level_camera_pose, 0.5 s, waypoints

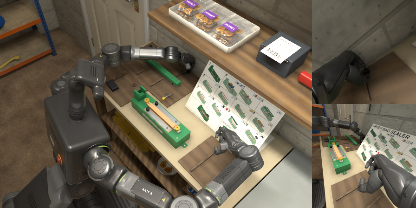R 241 1053 655, -47 85 24, 17 -18 97, 21, tips 16 22 106, 17 72 108, 6 43 74, -10 40 66, -22 39 59. L 183 1176 1214, 10 99 8, -76 13 -64, 16, tips 15 -23 124, 15 -65 125, 7 -43 69, -10 -39 61, -22 -40 55. Base. Camera 2000, 0 77 63, 100 0 0
R560763414453585524517482597021t500500500i500500500m500500500r500500500l500500500 L546794554510599508424513436016t500500500i500500500m500500500r500500500l500500500 B500500500

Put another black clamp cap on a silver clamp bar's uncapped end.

R560763414453585524517482597020i499500500m500501499 L545796552510599508424513436016t501499500i499498500m500500503r500499504l501501504
